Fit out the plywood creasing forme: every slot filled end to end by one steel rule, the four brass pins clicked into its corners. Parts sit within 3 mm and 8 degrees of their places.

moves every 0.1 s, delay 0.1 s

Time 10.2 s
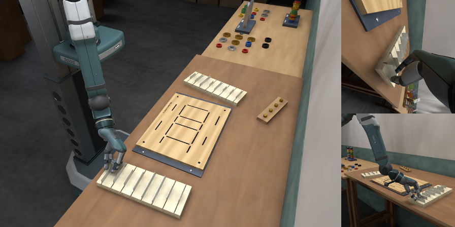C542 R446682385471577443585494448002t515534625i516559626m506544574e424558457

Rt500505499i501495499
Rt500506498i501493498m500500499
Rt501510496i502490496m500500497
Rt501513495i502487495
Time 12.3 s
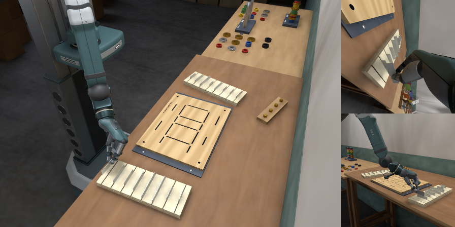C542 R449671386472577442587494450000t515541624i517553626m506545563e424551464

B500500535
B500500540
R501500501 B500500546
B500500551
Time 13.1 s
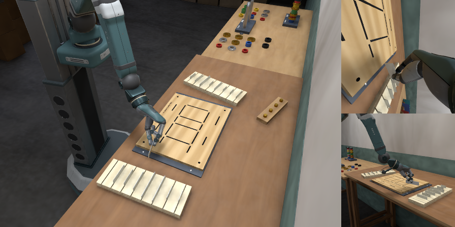C542 R486671408488577437597494475000t515541624i517553626m506545563e440551476

B500500573
B500500576
R501499501 B500500579
B500500582
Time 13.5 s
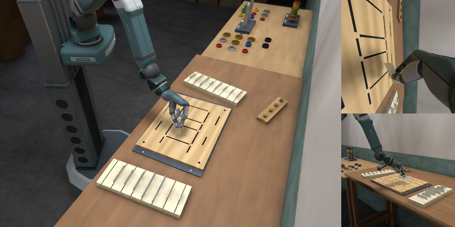C542 R510671432502577436600494496000t515541624i517553626m506545563e451551489

B500500584
B500500585
B500500586
B500500586
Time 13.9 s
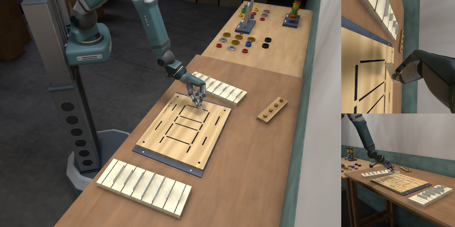C542 R531671466518577439598494521000t515541624i517553626m506545563e459550506

B500500586
B500500586
B500500585
B500500583
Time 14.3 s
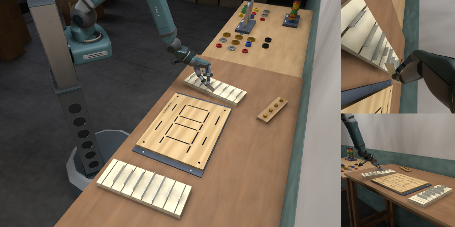C542 R543671505533577445589494545000t515541624i517553626m506545563e463550525

B500500581
B500500578
R500500500 B500500575
B500500572
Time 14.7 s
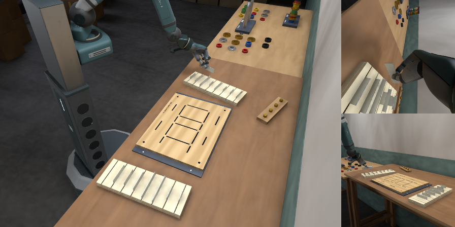C542 R544671543545577455575494566000t515541624i517553626m506545563e462550544

B500500568
B500500564
B500500559
R500500500 B500500554
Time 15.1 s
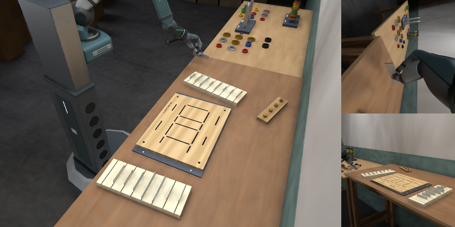C542 R539671575554577465560494580000t515541624i517553626m506545563e458550559

B500500549
B500500543
R500500500 B500500537
B500500531
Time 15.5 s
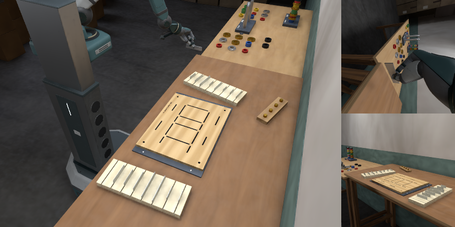C542 R530671597558577473548494588000t515541624i517553626m506545563e453551570

R500500499 B500500526
B500500519
B500500512
B500500506
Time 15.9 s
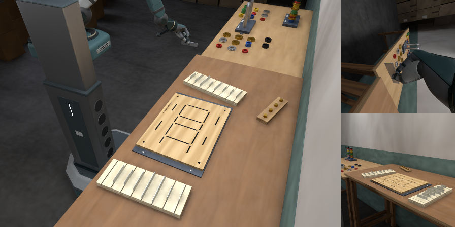C542 R525671608560577478541494591000t515541624i517553626m506545563e450551575

B498500502
B493500501
R500499499 B485500503
B478500505
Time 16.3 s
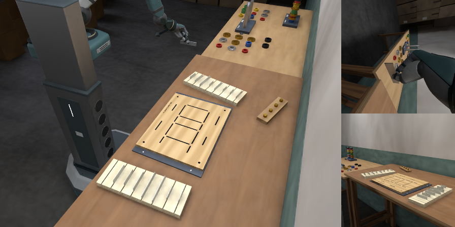C542 R523671609560577479540494592000t515541624i517553626m506545563e449551574

B472500506
Rt503511496 B465500507
B459500509
B454500510
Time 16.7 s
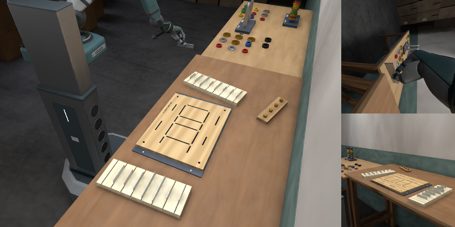C542 R518671600561577480538494592000t515541624i517553626m506545563e444550564

B448499511
B443499512
B439499512
B436499512
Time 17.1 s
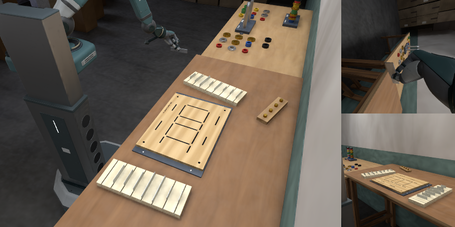C542 R508671584562577482535494594000t516541624i517553626m506545563e435550546

B433499514
B430499514
B428499514
B427499515
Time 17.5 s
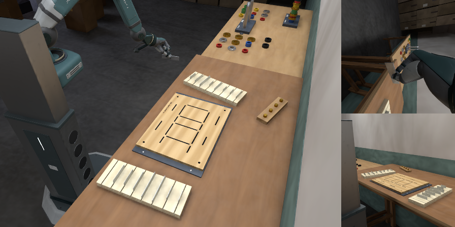C542 R495671562562577484531494595000t516541624i517553626m506545563e424550521

B427499515
B427499515
B428499514
B429499514
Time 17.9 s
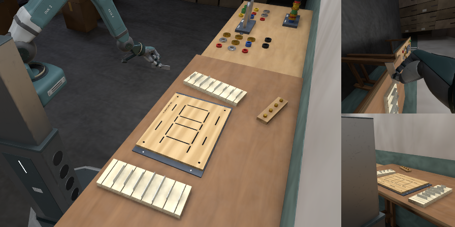C542 R484671541563577487527494596000t516541624i517553626m506545563e414550493

B431499514
B434499514
B438499513
B442499511
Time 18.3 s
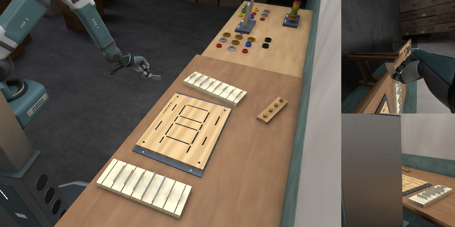C542 R472671514563577490523494597000t516541624i517553626m506545563e405550467

B446499510
B451500509
B457500508
B463500508
